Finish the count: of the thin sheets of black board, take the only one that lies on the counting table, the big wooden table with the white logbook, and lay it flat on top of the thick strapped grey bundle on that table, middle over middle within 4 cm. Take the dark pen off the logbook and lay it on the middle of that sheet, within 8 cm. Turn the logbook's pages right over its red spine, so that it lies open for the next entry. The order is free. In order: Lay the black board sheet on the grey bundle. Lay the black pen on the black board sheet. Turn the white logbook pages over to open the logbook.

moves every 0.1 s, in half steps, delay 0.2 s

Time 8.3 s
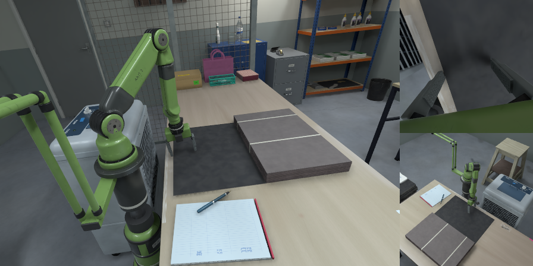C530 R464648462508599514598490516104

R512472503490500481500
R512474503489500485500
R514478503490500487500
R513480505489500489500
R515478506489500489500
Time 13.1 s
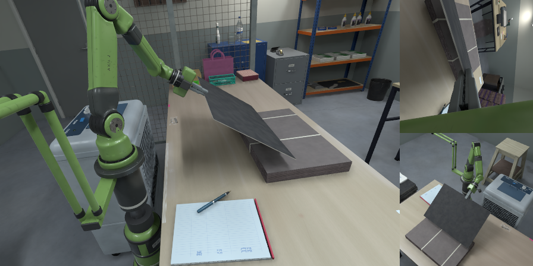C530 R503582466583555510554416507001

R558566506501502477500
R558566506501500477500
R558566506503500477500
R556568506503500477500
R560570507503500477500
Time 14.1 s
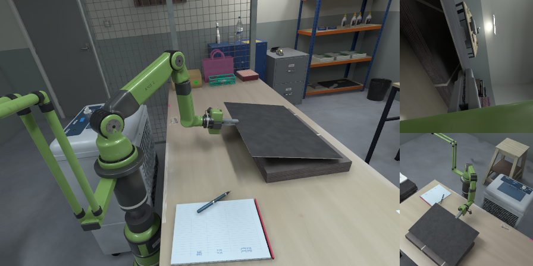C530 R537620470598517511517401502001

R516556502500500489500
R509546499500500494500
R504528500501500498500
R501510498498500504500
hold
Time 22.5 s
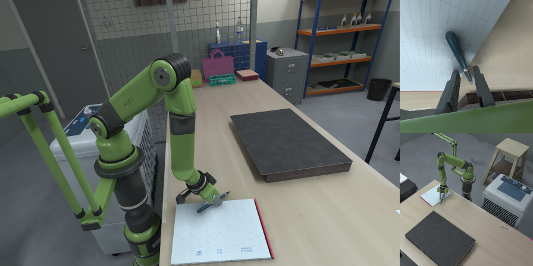C530 R501650384539588527442500582028

hold
hold
hold
hold
hold
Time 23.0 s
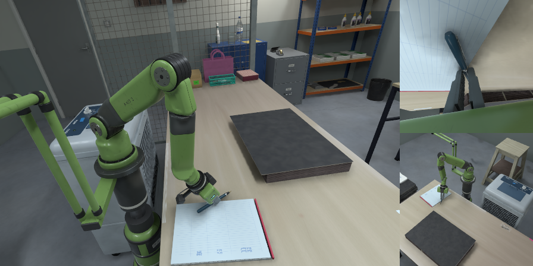C530 R501650384539588527443500582010

R504472506501498503500
R509444515503496503500
R519432532504494502500
R530428549506492500500
R540434566508490501500
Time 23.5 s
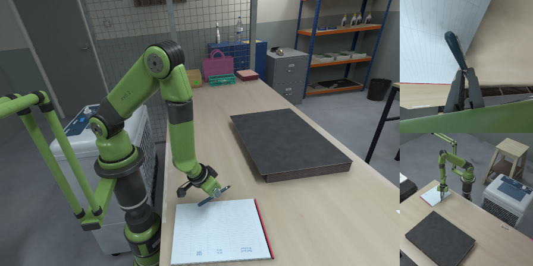C530 R502643387537588529441498581009

R549444576508490501500
R553456582507492503500
R556464585507492503500
R558472586506492502500
R560478585505492504500
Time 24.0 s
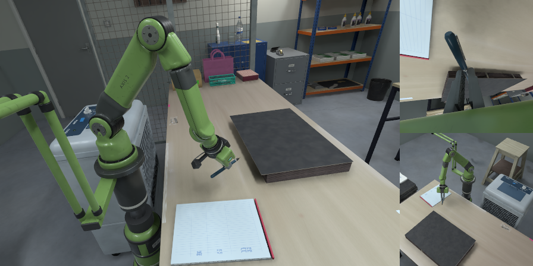C530 R515627406533587537435493575009

R562484586505492504500
R561490583503494503500
R565494585501494503500
R566498583501494503500
R566502581501496503500
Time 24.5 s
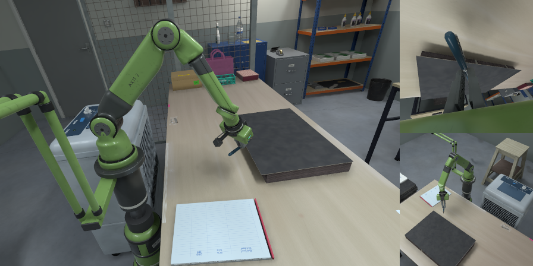C530 R531623430526587541430488570009

R567506579499496502500
R568510577
R566514572498498499500
R562518564498498499500
R561520557497498497500
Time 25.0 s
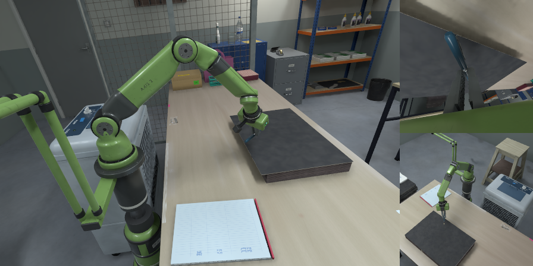C530 R549624451523588541427488567009

R560522550497500497500
R557524547498502495500
R555528540497502492500
R554530537497504490500
R554532531498506488500
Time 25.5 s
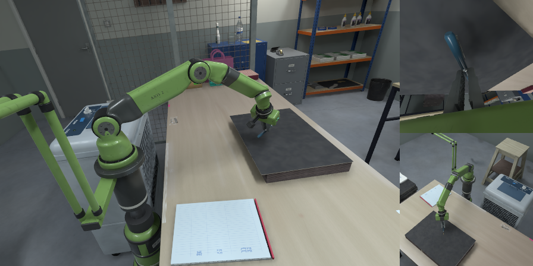C530 R565630466525589538426492567009

R549532524499506487500
R533530514
R517524507
R506516502
R502508501
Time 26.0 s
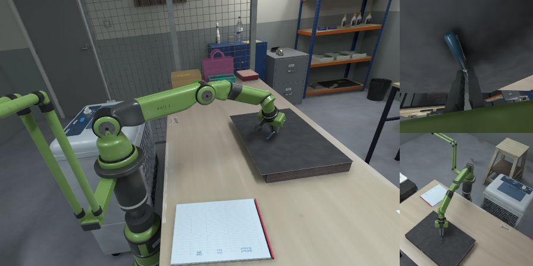C530 R577638473534587536428500569009

hold
hold
hold
R501500498498500499515
hold
hold
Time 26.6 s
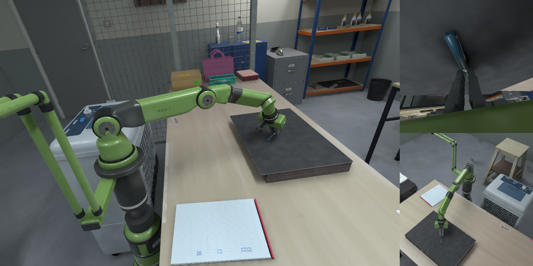C530 R577640473534587536428499569009

hold
hold
hold
R498494499500500500507
R496484498
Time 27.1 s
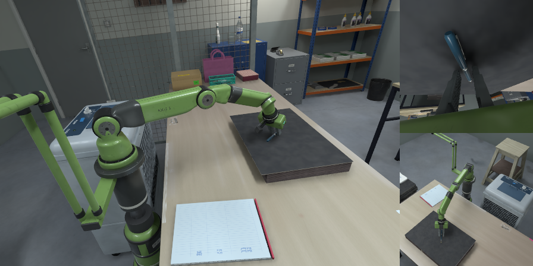C530 R577640473534587535428500569025

R490468492500500500508
R477454482
R475458481
R487478490
hold
